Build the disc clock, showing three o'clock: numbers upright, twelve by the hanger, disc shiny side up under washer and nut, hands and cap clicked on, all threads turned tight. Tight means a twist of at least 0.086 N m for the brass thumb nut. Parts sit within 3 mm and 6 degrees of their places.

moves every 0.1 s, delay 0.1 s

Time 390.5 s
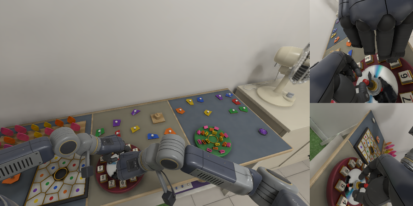C542 R479633305489592537404500473014t515526624i516567625m506543574r490540566l479539559e580612283 L465641322506600504414507449003t518466606i518440608m506456574r490460566l479461560e378575263

Lt500499500i500505500
Lt500499500i500505500
Lt500498500i501505500
Lt500497500
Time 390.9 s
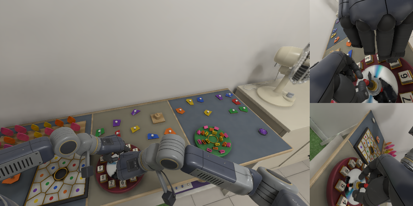C542 R479633305489592537404500473014t515526624i516567625m506543574r490540566l479539559e579612283 L465641322506600504414507449000t518464606i519445608m506456574r490460566l479461560e378576263

Lt500497500
Lt500496500
Lt500496500
Lt500498500
L501501499t500498498i500503498m500500499r500500499l500500499
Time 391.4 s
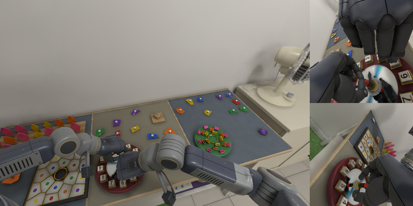C542 R479633305489592537404500473014t515526624i516567625m506543574r490540566l479539559e579612283 L465641322506600504414507449000t518460607i519448609m506456574r490460566l479461560e378576263

L501502499m500500497r500500497l500500498
L501503499l500500497
L501504499m500500497r500500497
L501504499m500500497r500499498l500499498
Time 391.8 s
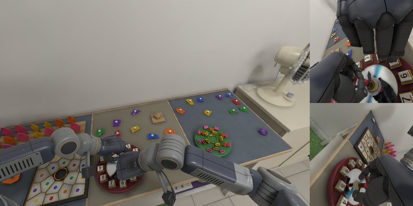C542 R479633305489592537404500473014t515526624i516567625m506543574r490540566l479539559e579612283 L465641322506600504414507449000t517460606i519449608m506456571r490460563l479461557e378576263

Lr499499498l500499498
Lt501495498i501505498
Lt501493497i501507496m500500497r500499497l500499498
Ll501499498
